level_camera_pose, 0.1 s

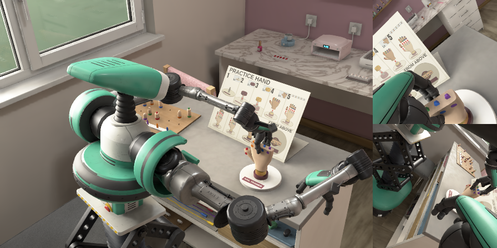R 335 861 913, 1 100 1, -70 0 71, 65, tips 15 7 124, 24 87 126, 7 87 125, -10 41 66, -21 39 60. L 238 895 1257, 0 100 1, -66 1 -75, 20, tips 13 -27 124, 23 -62 125, 6 -63 125, -10 -43 56, -22 -42 51. Base. Camera 1037, -3 52 85, 100 5 0
R584715478501600501430500571065t500500500i500500500m500500500r500500500l500500500 L559724564500600501434501425020t500500500i500500500m500500500r500500500l500500500 B500500500

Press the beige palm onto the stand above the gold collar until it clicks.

R584715478501600501430500571066l500501500 L559727564498600501434500425005t509450472i497527487m499527485
